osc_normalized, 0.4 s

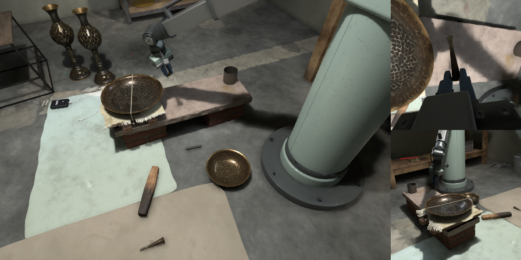R 524 -577 345, -25 -7 -97, -94 -23 26, 17. Camera 777 411 1036, -25 -62 -74, -92 39 -2

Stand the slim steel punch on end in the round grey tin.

[-0.711, -0.017, 0.052, 0.425, 0.191, 0.258, 1.00]
